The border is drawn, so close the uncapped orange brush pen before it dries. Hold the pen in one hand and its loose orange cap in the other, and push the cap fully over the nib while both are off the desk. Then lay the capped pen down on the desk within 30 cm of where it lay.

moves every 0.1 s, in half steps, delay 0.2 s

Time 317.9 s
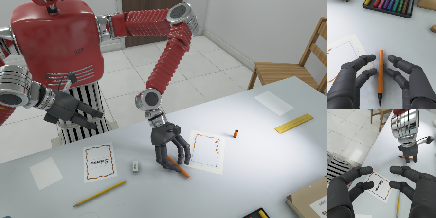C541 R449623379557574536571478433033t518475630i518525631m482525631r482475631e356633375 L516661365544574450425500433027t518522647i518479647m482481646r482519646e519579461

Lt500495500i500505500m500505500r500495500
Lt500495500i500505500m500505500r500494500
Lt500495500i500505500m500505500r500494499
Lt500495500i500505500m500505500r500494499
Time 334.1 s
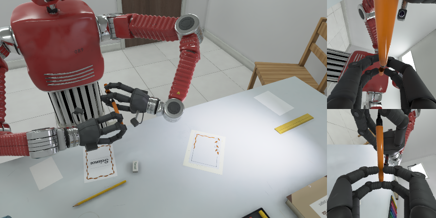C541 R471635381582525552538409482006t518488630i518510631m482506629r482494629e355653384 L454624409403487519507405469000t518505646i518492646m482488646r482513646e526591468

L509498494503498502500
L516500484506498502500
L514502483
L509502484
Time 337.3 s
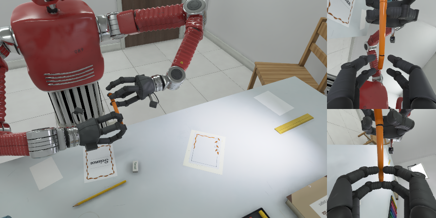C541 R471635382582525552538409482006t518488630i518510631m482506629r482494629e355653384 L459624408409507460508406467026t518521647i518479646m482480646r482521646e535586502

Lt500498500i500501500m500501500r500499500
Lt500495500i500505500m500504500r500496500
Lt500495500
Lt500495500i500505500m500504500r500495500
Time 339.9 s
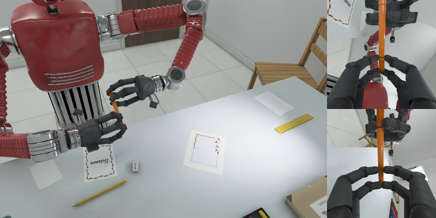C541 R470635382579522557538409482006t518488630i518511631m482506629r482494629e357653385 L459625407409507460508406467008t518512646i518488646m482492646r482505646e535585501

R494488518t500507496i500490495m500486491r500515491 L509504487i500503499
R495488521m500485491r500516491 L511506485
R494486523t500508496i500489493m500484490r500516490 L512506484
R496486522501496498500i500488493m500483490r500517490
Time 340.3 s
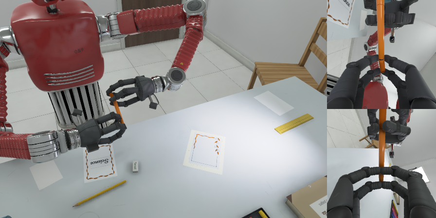C541 R470635383579523557539410482000t518493628i518504627m482505629r482495629e357653385 L458625406408506461508406467005t518510646i518489646m482493646r482506647e535585500

R496486522t500509495i500487492m500483489r500518489
Rt500507496i500489493m500485490r500516490
Rt500503499i500495497m500491495r500510495
Rt500498501i500501501m500497499r500503499
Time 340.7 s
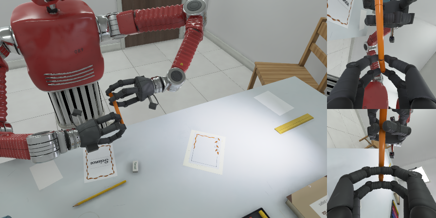C541 R470635383579523557539410482000t518494628i518504628m482505630r482495630e356653385 L458624406408506462508406467005t518510646i518489646m482493646r482507647e535585500

Rt500498501i500502501m500499499r500502499 L515508486
R499496502500500500500 L499498502500500500500
Rr500502498
Lt500498499i500504498m500506498
Ri500499500m500498499 Li500504499
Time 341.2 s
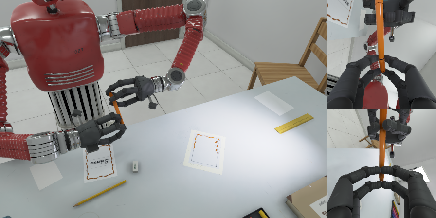C541 R470635382579522558539410481000t518491630i518506629m482506630r482494630e357653385 L458624406408506462508406467005t518510646i518489646m482493646r482506646e535586500

R499496504t500501500 Lr500493497
Ri500498499 Li500503499
Rt500506497i500492495m500491494r500509494
Rt500510494i500486491m500485489r500515489
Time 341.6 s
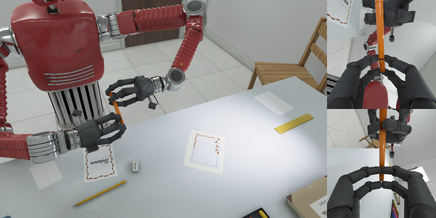C541 R470635382579523557539410482000t518492630i518506629m482506630r482493630e356653385 L458624406408506462508406467004t518510646i518490646m482493646r482506646e535586500

hold
Rt500506496i500490494m500489492r500512492
Rt500500498i500498497m500498496r500503496
Rt500490502i500510501m500511501r500489501
Rt500485503i500516502m500519502r500482502
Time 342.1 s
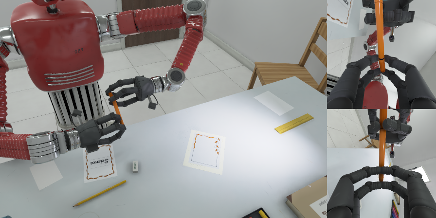C541 R470635382579523557539410482000t518494629i518505628m482505628r482494629e356653385 L458624406408506462508406467004t518510646i518490646m482493646r482506646e535586500

Rt500488502i500515503m500519504r500483503
Rt500495500r500491502
Ri500503500m500505501 Lm500505498r500494498
Rm500499500r500501500
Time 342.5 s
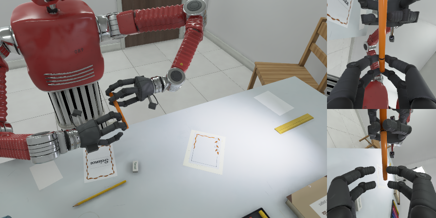C541 R470635383579522557539410482023t518480631i518519630m482523630r482478630e356653385 L458624406408506462508406467002t518509645i518491645m482493646r482506646e535586500

R502498501m500497500 Li500501500m500506498r500493498
R506500505502502501500i500500501m500496500r500502500 Lr500493497
R513500507502506504500 Lt500502502i500498502m500502500r500498500
R514500508502506504500i500499500 Lt500499502i500501502m500503500
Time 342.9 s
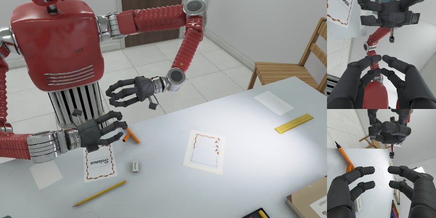C541 R470635383579522557539410481025t518480631i518520630m482523631r482478631e357653385 L458625406408506462508406467000t518509645i518493645m482493647r482505647e535586500

R510500507500504503500t500501500i500499500m500499500r500501500 Lt500498501
R506500505500504503500m500499500 Lt500495500i500504500r500498499
Lt500498499i500503499m500505498r500494498
R499498502500500500500m500499500r500501500 Lt500496498i500506497m500509496r500491496
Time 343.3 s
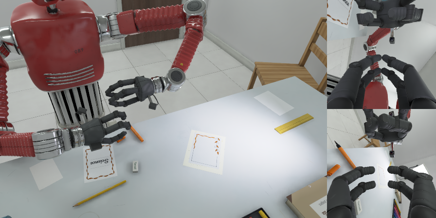C541 R473636384580524555541411479024t518480631i518520631m482521631r482479631e357653385 L458625406408506462508406467000t518508647i518493647m482493648r482506648e535586500

Lm500508497r500492497
Li500505498
Lt500497499r500493497
hold
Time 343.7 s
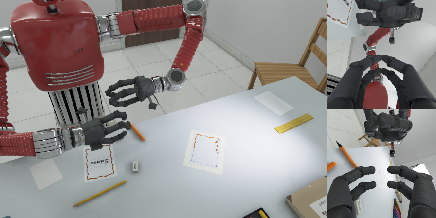C541 R473636384580524554541411478023t518481631i518520631m482520631r482480631e357653385 L458625406408506462508406467000t518507646i518494646m482494647r482506648e535586500

Lm500507497
Lr500494497
Li500504498m500506497
Lt500507503i500494502m500496501r500505501
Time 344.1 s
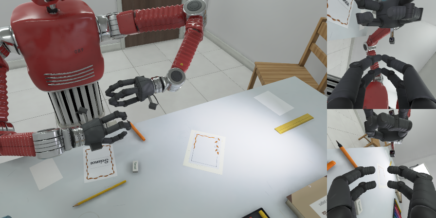C541 R473636384580524554541411478023t518481631i518520631m482520631r482480631e357653385 L458625406408506462508406467000t518507646i518494646m482494647r482506648e535586500

Lt500527507i500476506m500474506r500526506
Lt500551505i500453506m500450505r500551504
Lt500551499i500448500m500446499r500557498
Lt500537493i500462496m500461495r500539495
Li500474493m500475493r500524493
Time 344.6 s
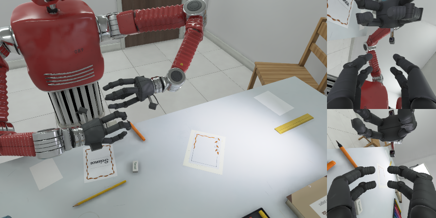C541 R473636384580524554541411478023t518481631i518520631m482520631r482480631e357653385 L458625406408506462508406467069t518546654i518461654m482459654r482541654e535586500

Lt500508497r500511496
Lt500504499r500505498
Lt500501500i500497499m500498499
Lt500501500
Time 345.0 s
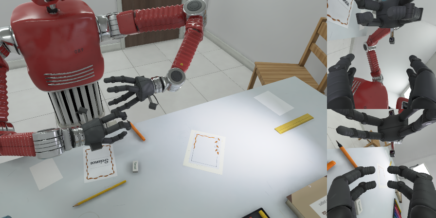C541 R473636384580524554541411478023t518481631i518520631m482520631r482480631e357653385 L458625406408506462508406467126t518572647i518428647m482427647r482573647e535586500

R496498502499502504500t500496500i500504500m500503500r500496500 L506498502501500496500t500490500i500504500m500504500r500497500
R492500504499506509500t500494500i500505500m500505500r500495500 L518500506504500491500t500488500i500508500m500507500r500493500
R486500505497510518500 L533500509507500483500t500489499i500510500m500509500r500491500
R483502507496514526500t500498500 L546502511509502474500t500493500i500510500m500510500r500490500
